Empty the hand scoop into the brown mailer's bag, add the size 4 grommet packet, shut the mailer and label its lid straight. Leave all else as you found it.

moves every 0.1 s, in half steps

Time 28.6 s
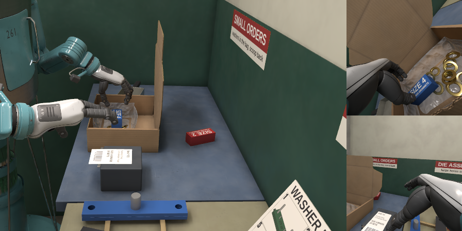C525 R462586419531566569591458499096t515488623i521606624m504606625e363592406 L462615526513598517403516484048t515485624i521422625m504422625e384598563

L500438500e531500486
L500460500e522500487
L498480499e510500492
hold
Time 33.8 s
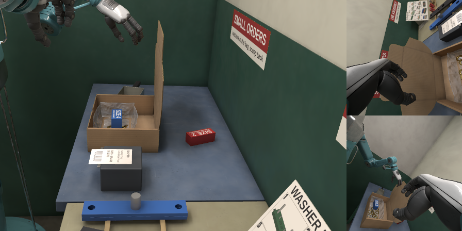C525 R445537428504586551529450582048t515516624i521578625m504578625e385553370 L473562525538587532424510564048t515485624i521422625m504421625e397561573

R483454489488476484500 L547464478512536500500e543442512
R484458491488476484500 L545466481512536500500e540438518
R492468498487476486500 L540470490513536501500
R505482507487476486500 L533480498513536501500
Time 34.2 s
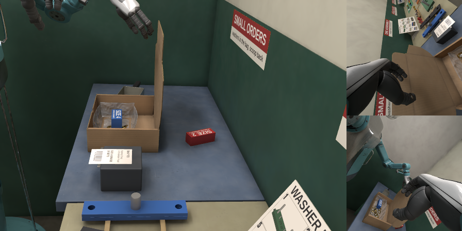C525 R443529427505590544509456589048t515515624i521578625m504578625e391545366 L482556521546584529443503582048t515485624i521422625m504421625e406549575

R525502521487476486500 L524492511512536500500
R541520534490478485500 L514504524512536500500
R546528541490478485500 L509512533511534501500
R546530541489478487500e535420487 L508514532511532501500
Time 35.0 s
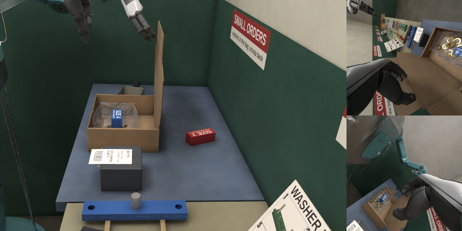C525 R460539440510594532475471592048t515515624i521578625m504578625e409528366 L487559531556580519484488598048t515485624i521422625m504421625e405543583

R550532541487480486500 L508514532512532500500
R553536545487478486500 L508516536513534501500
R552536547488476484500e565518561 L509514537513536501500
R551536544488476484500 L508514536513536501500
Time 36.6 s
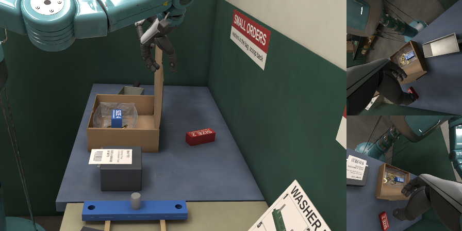C525 R501568473534593513422519560048t515515624i521578625m504578625e447532421 L494570558559580489568458560048t515485624i521422625m504421625e414526578

L501500503
L500502500500500500500
hold
hold
hold
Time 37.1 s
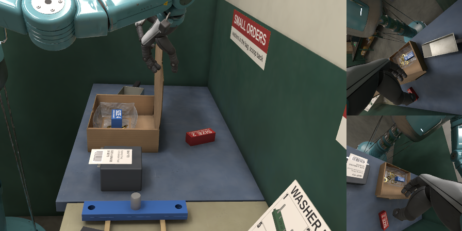C525 R501568473535593514422520559048t515515624i521578625m504578625e447531421 L494570558559580489568457559048t515485624i521422625m504421625e414526578

R499508502 L500508500
R498518504 L499516497
R497532505499500502500 L498530495
R494540506499502502500 L498538492
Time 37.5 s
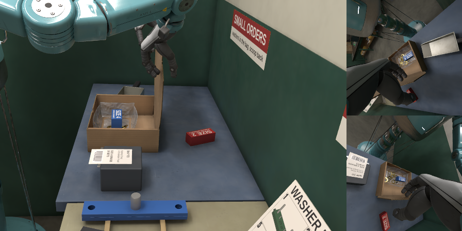C525 R501572474534593513422520560048t515515624i521578625m504578625e447533422 L493574557559580489568457559048t515485624i521422625m504421625e414528577

R494538506502506501500 L497538494495494502500
R495528504504510500500t500503500i500497500m500497500 L497528494490488501500t500497500i500503500m500502500
R496514500505516503500t500505500i500495500m500495500 L496512498485480503500t500495500i500505500m500505500
R496504498507522504500i500495500 L496500498482474504500t500495500
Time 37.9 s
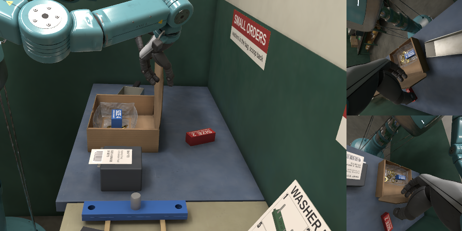C525 R500578475534593513427518565044t515517624i521576625m504576625e445537420 L493579556559580488564462567044t515483624i521424625m504423625e412532578

R496498498510526503500t500504500i500495500m500495500 L496496500479472505500t500495500i500505500m500505500
R495498497511526504500t500504500i500495500m500495500 L495494497479472505500t500496500i500504500m500505500
R492498498511526504500i500496500 L492494498480470507500t500496500i500504500m500505500
R491498500514526503500t500504500e481518464 L490496497480468507500t500499500i500501500m501500500
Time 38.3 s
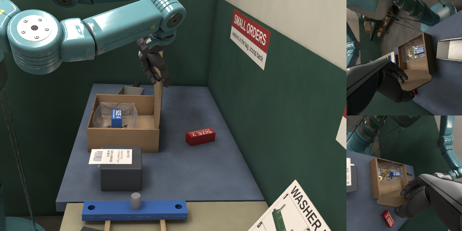C525 R499578474534593513440511579034t515522624i521570625m504570625e442542414 L492578555558581489549476584034t515478625i521429625m504429625e409537583

R488498500514528503500t500502500i500498500e480518462 L489498496481468510500t500494498i500503499m500501499
R486500501514528503500t501507499i500496499m500498499 L487498495481470510500t501492498i500503499m500502499
R486500501516528504500t502512497i500493498m500496498 L487498495481470510500t501491498i500505499m500504499
R488500500516528504500t502515496i500492497m500495498 L489496496481468510500t502492499i500504499m500505499e474520522
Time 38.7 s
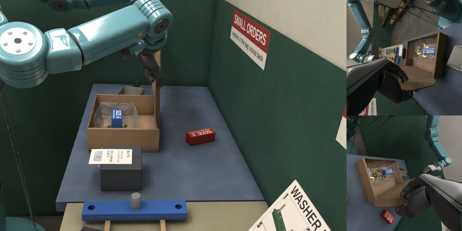C525 R496577475534592516460499591026t514526623i521564624m505571625e437546407 L488578555554584491526493596028t514474623i521434624m505428625e403542587

R487500502515530501500t502514497i500493498m500494498 L488498493482468508500i500504500m500506499e471520523
R486500504515530501500t503513498i500494499m500491498 L486498492480468507500t503493499i500503500
R484500505516532500500t503510498m499490498 L487500491478468506500t503491499i500504500m499507499
R483502506514532499500i500497500m499490498 L487502491479468505500t503489498i500504499m499506498
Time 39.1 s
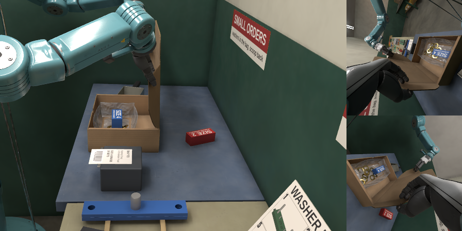C525 R493577475538591518481488597017t514531623i521557623m505569625e431551400 L486577553551585491503508600021t515471623i521438624m504432625e397547591

R483504506514532499500t502507498i500499500m499493498 L485502490479468505500t503488498i500504499m499507498
R485504506514532499500t502504500i500501501m500492498 L486504488479466505500i500504499m500507498
R484504507515532497500t502503500i500502501m500494498 L486504488479466505500m500507498
R482506508517532498500t503501500i500503501 L487504486481468506500t502494498i500501500
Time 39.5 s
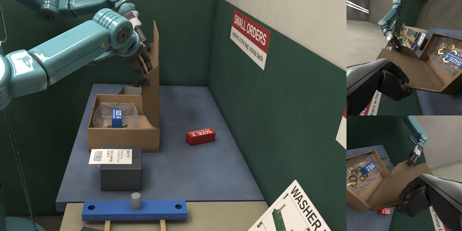C525 R490578477543589518500480598017t513530623i521557623m504567625e424555395 L483578551550586491482521596015t515468623i521442623m504433625e389553594

R484508509517534498500t504501500i500503501m500496499 L487504486481468506500t502496499i500499501m500505499
R483508511517534498500t504500500i500504501m500497499 L488506484481466506500t502499500i500497501m500504499
R483508514519532499500t504500500 L489506483481466506500t502500501i500496502m500503500
R485510515519532499500t504500501i500503501m499498500 L491506484483466506500t502500501i500496501m500502500
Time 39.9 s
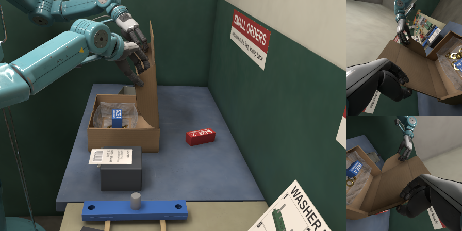C525 R486578479549585519525465590021t513528624i521562624m505565625e415562394 L480578548549587491456533584019t514471624i521439625m504435625e382558595

R487508516519532499500t503500501m499499500 L494506483484466507500t502500500i500497501m500501500
R489508517518530501500t504501500 L496504482484466507500i500498500
R491508516517528502500 L497504480485466510500i500498500
R491508516517528502500t503501500 L497504480485466510500m500499500
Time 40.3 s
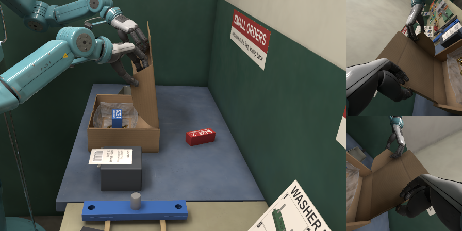C525 R484579482553583519543454578022t513527624i521563625m504565625e406572401 L478578544545589493436538566021t514473624i521436625m504435625e379563592

R492510518517528502500 L497504480485466506500t502499500
R491510520518526501500i500501500 L497504480485466503500i500498501
R492510518516524500500 L496506482485466499500
R491510516513520501500i500502500m500501500 L495506484488474498500m500499501
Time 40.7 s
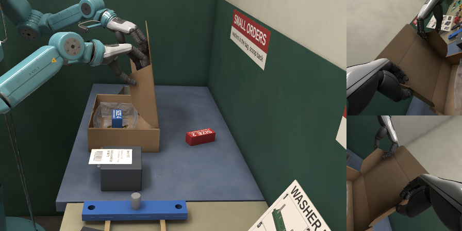C525 R482580486556580520556446563022t513527624i521564625m504565625e396581412 L477579541546588494422544545022t513472624i521434626m504435625e376571584

Rt503501500i500502500 L498504492494486499500t504500501
hold
Rt504501500 Lt505500501
R500500500500500500500t504501501 L500500500500500500500
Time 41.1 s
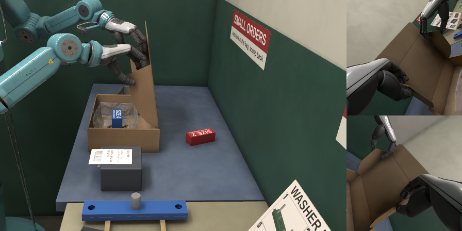C525 R482580486557580520558444560023t513527624i521566625m504566625e393582415 L477579540547588494421545541023t513472625i521434626m504434626e374573581

Rt505501501 Lt505500500
R499502502t503500500i500498500m500498500 L498502499m499499500
R486512504503500495500t502504499i500499500m501499500 L489510492497492494500
R473522508506500489500t501508498i500496499m501498499 L474518486494484485500
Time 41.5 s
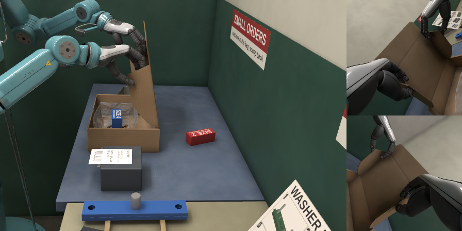C525 R480581486559578521556442559021t514529624i521564625m504565625e391583415 L476580540550586494421548537023t515472625i521434626m504434626e373574580

R460530503504492484500t502512497i500494498m500497498 L459526487495486477500t504499500
R455532498499484481500m500497499 L454530493499494472500
R454534493492480482500t503511497i500494498m500497499 L453536495503500470500m501500500
R456534492486478483500t503511497i500495499m500496499 L452538496507502467500m501501500
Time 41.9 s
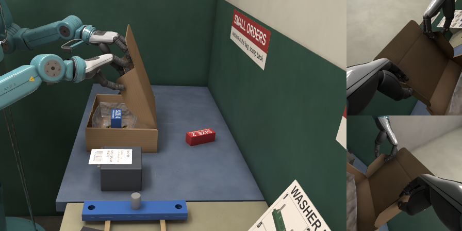C525 R472587485566570526541437566007t513538622i521557623m504562624e382582407 L467586538567574496431564534023t516472625i521434626m504433626e355581574

R462534490484476484500t503510497i500495499m500495499 L456538497507504467500
R469534490484476484500i499496499m500494498 L462538498507504470500t502500499
R475532491481474485500t502505499 L469538499508504473500m500501499
R480530491479474484500t503507498i500498499m500494498 L473534499509504475500t501500499
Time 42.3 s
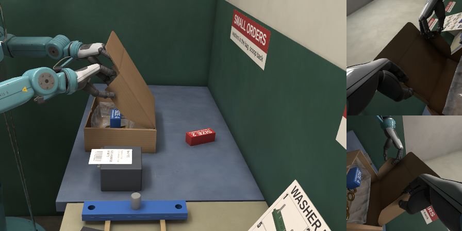C525 R465593484569566530520443579001t513541622i520554622m504560624e383576394 L460593538581558498447575540023t517473624i521434626m504434625e341583572

R482530492481474485500t502504499i500499500m500495499 L477532501508504477500
R482534492481472485500t503506498i500498500 L478532502508502477500t500499500
R484534491480474482500i500497499 L478536502509502475500t499499501
R486536492479476480500t503508497i500495498m500495498 L481536501509504475500t498500501
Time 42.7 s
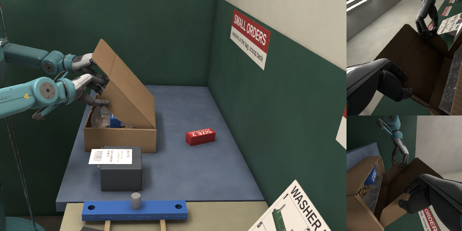C525 R461599482572561534497454589000t514541621i521554623m504559624e390568385 L455599538590543499462580546023t517472624i521434626m504434625e335583568

R488536493482476479500 L483536502508504477500
R490532492482478479500t502508498 L485532503510504478500t499502500i500498500m500497501
R495524493485482482500m501496499 L489524503511504483500t499508500i500492500m500492501
R498518495486486488500i500495498 L493514505515504490500t499509500i500491500m500491500
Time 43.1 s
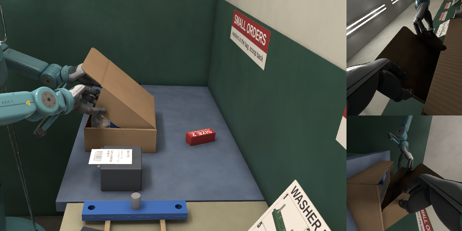C525 R459604480575555538478466591000t514542622i521554623m504558624e395563381 L452605538595530499475581553031t516476625i521430626m504430626e336584566

R502510496488488493500t502509497i500494498 L496506507518506496500t499509500
R502506496489492494500i499493498m500496499 L499500506520506497500t499506500
R504502497489494494500 L501498507519506499500t500502500
R503502499491494495500 L501496507518506501500
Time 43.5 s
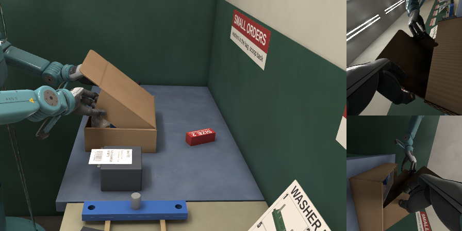C525 R459605480575554538471474592000t514542622i520555623m504557624e400559379 L452605540596529499479573565043t515483625i521425626m504425625e336583570

R504500497493494496500i500491497m500495499 L500496504515504501500t500499500
L501498503511502501500
R504502497497498501500 L500500500504502500500
R503502499497500501500
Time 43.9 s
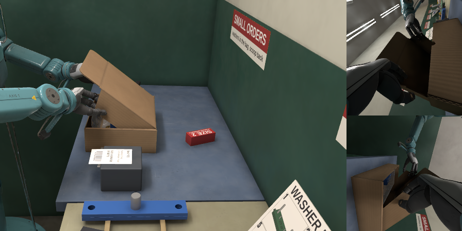C525 R459605479574555539468477592000t514542622i521554624m504556625e402557379 L452604540596529499479569570042t515482625i521425626m504425625e336581574

Rt501510497i499490496m500495498
hold
hold
L493492501
L483482502501500498500
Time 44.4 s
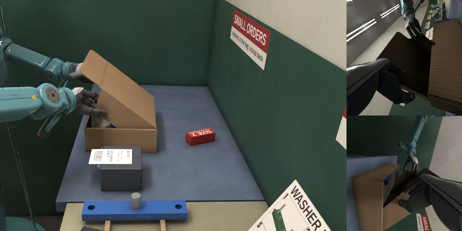C525 R459605479574555538469478592000t514542623i521554624m504556625e403557379 L452604540596529499480569570042t515482625i521425626m504425625e336581574

L467468502
L452458504t500502500i500498500m500497500
L438452509t500507500i500492500m500492500
L428450515497500501500t500513500i500487500m500487500
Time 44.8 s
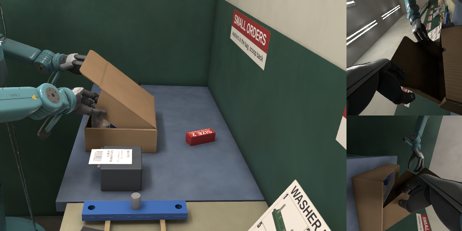C525 R459605479574555538469478592000t514542623i521554624m504556625e403557379 L442595542596529499480568570047t515484625i521422626m504422625e325577578

L419450519496500503500t500517500i500483500m500484500
Rt500510496 L420450520495500504500t500518500i500483500m500482500
L447450514495500509500t500514499i500488499m500487500
R503502499 L484448505494500511500i500493499
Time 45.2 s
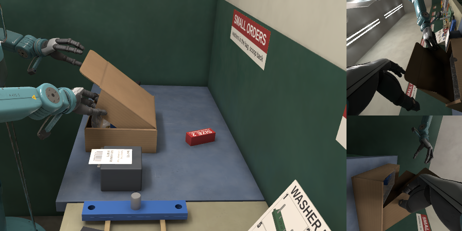C525 R459605479574555538469478592000t513542623i521554624m504556625e403557379 L426585545594533498477569568087t515504625i521402626m504402625e310567583

L529448493492500511500
L565448486492500511500i500499500
L586448481491500513500
L592448478490500515500
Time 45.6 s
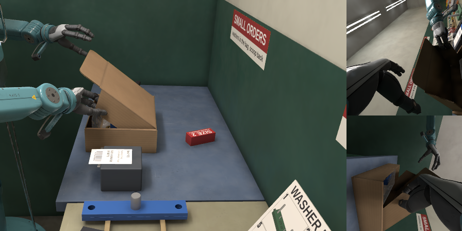C525 R459605479574555538469478592000t513542622i521554624m504556625e402557379 L435575543592540497472571564093t515507624i521399625m504400625e321569590

L594448479490502515500
Rt500509497i500489495 L592448478491502516500
L587452475491500516500
L576458466489500517500
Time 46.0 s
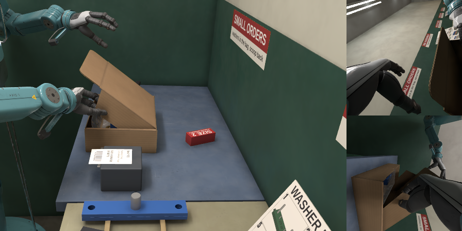C525 R459605479574555538469478592000t513542623i522554624m504556624e402557379 L456564538586551493463572559093t515507624i521399625m504400625e347571594

L550472450486502522500
L524484436484502525500
L505496425482500529500
L493502416481500531500
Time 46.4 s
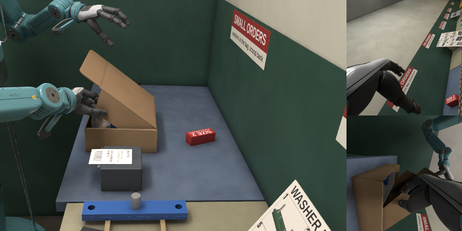C525 R459605479574555538469478592000t513541623i522554624m504556624e402557379 L462560525575564486450570551093t515507624i521399625m504400625e363574586

L490504415481502531500
L489506416481502531500
L487510424482500529500
L484516434485500524500
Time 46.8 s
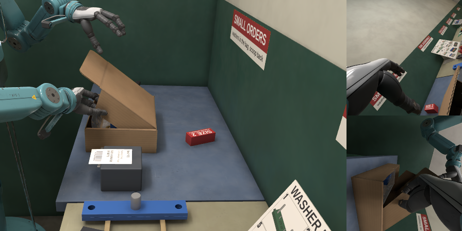C525 R459605479574555538469478592000t513541623i522554624m504556624e402557379 L459562507559577475435564542093t515507624i521399625m504400625e370579571

L479524454489502517500
L477530476493502508500
L481526489498500504500
L484520496
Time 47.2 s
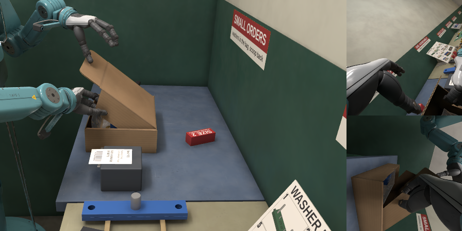C525 R459605479574555538469478592000t513541623i522554624m504556624e402557379 L454568500553580471431561539092t515507624i521399625m504400625e366582566

hold
Lt501501500
L500502500t502501500
hold
Lt502502500
Rt499505498i499494497m500498499
Rt499500500i500500501m500499500 Lt502503500
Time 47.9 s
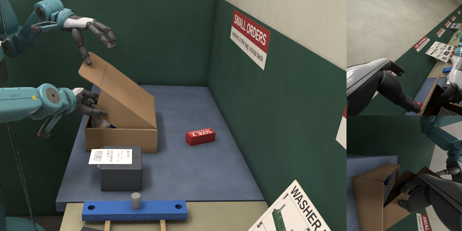C525 R459606479574555538469478592000t514541623i522554624m504556624e402557379 L453569500553580471431560539091t514505625i521399625m504400625e365582566

Rt500499500i500501500m500501500
Rt500498500i500501500m500502500 L501502498
Rt500498500i500502499m500502500 L500502500497500501500t502503499
R500500500t500497500i500503500m500503500 Lt502503499
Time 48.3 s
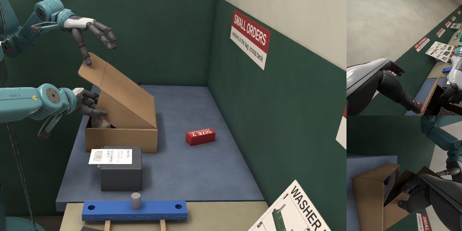C525 R459606479574555538469478592002t514539623i522556624m504558625e403557379 L453569500553580471431560539092t515506625i521399625m504400625e365582566

R494494499t500489500i500511500m500509500 L500502500t502503499
R483484498501500498500t501487501i500512501m500510500
R469472494t501489501i499509501 L498502499
R459460491501500498500 L498504499
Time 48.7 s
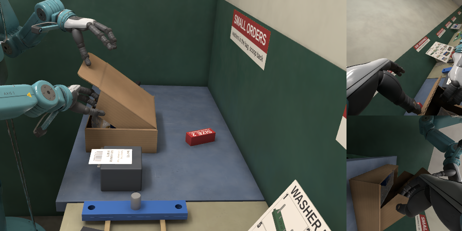C525 R456602479575554538469478592025t514527624i522568625m504567625e400556377 L453569500553580470430560539093t515508624i521399625m504400625e365582566

R460458481504504502500t501497501m500502501 L496504498
R473468467507508508500i500501500
R490480451510512515500m500501500 L498502499t502501500
R507490438514518521500 L498504499
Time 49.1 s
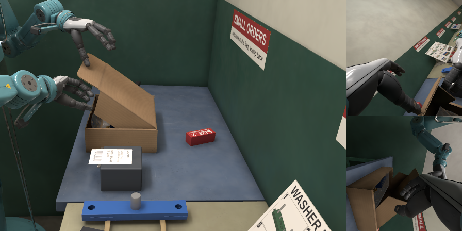C525 R450596472574557537475472593030t515524625i521569625m504569626e392551370 L453570500553580470430561539093t515508624i521399625m504400625e364582566

R518496434515520527500 L497504501
R525500438517522528500 L496504500
R536502456517522528500 L498504499t501501500
R550506480515522527500 L498504499
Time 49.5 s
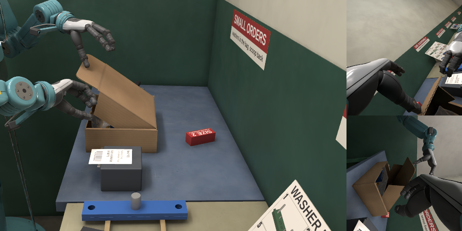C525 R454595460567566534493460591030t515524625i521569625m504569625e387546366 L452570500553580470430560539093t515507624i521399625m504400625e363582566

R566506504515522527500 L498504499
R574508523514522528500 L497504501
R578508529514520528500 L497504501
R578508529515520527500 L497504501
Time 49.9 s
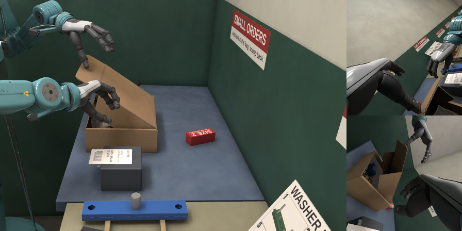C525 R467597462558575532517451586030t515524625i521569625m504569625e398551372 L452571500553580470430560539092t515507625i521399625m504400625e362583566

R579508527515522527500 L498504499
R579508530515522527500 L498504499
R579508530515520527500 L496506500
R580508528515520527500
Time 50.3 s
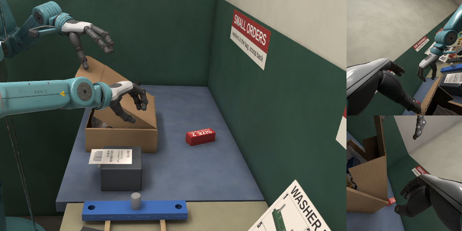C525 R486600469546583533542448574030t515524625i521569625m504569625e410555381 L451572500553580470430560539092t515507625i521399625m504400625e361583566

R579508527515522527500 L498504499
R579508527515522527500 L498504499
R579508527515522527500 L496504500
R579508527514522528500 L497504501
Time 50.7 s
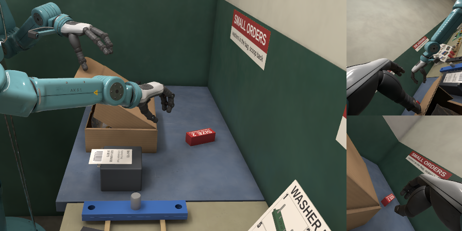C525 R502602475534587536563450560030t515524625i521569625m504569625e422555393 L451573500553580470430560539092t515507625i521399625m504400625e361583566

R570510530516522529500 L498504499
R560510533515522527500 L498506499
R543514537515520527500 L496506500
R525514541515522527500 L494508499t501501499
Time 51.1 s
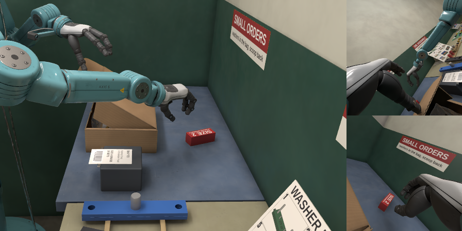C525 R514604482521588542580460544030t515524625i521569625m504569625e431554406 L450574500553580470430560539092t515507625i521399625m504400625e360583566

R514516544515522527500 L496508500
R510516544515522527500 L496508500
R509516546515522527500 L496508500
R507516545515522527500 L494508499
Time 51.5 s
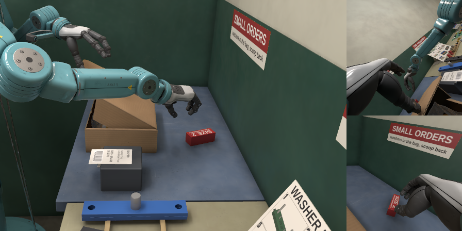C525 R517607492511586549593473526030t515524625i521569625m504569625e432558419 L449575500553580470430560539092t515506624i521399625m504400625e358583566

R507516545515520527500 L494508499t500502500
R507516545513520526500 L496508500
R504520546513520523500 L491518500
R495524547510516519500 L483534498t501503500
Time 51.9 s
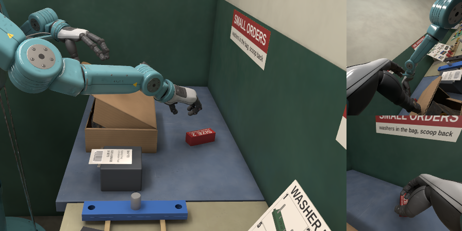C525 R517610501503583556599488512030t515524625i521569625m504569625e434558432 L448577499553580470430561539092t515506624i521399625m504400625e356584566

R483532548507510513500 L476556498
R472538546 L470578497
R468544542501502503500 L470592497
R468542530 L474596497t500502499
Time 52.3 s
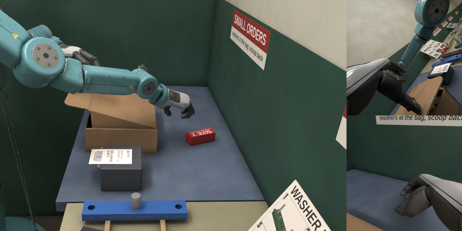C525 R512619512500580560600496505030t515524625i521569625m504569625e431560442 L442593499553580470430561538093t515507624i521399625m504400625e344584566

R474532518 L485590499
R481520506 L494578499
R488510500 L498560499
R494504499 L500542500
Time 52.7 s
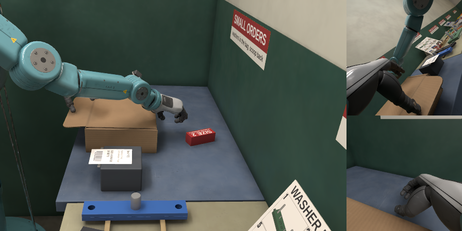C525 R508623514500580560600496504030t515524625i521569625m504569625e429563443 L440609499553579470431561538093t515507624i521399625m504400625e339585564

L502526501
hold
R501500498
hold
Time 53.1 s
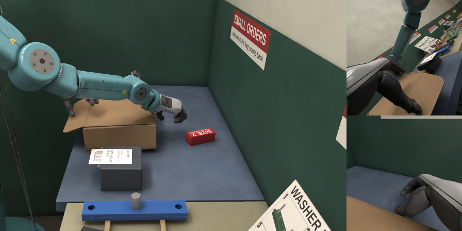C525 R507624514500580560600496505030t515524625i521569625m504569625e428563442 L440612499552580470430560539094t516508624i521399625m504400625e339585564

L503504499
Lt499500500
L506508501
L511514501499500497500t500499501
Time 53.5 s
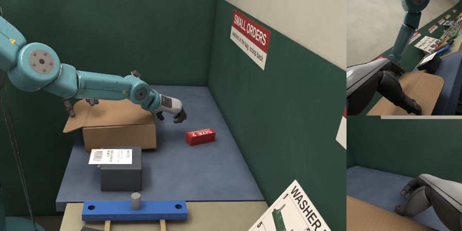C525 R507623514500580560600496505030t515524625i521569625m504569625e428563442 L440612499552580470430560539094t516508624i521399625m504400625e339585564

L517524502
L520530504t500499501
L525530505t499499500
L528526504
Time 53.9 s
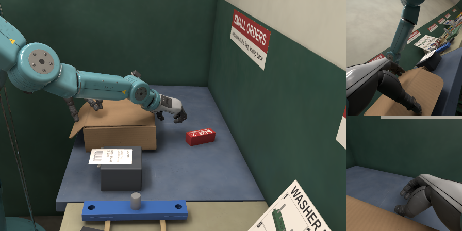C525 R507623514500580560600496505030t515524625i521569625m504569625e428563442 L443617499553580470430560538093t516507624i521399625m504400625e342585563

L528518504
L528514504t498498500
L529508505501500498500
R502502501500500500500 L529504505t496494501
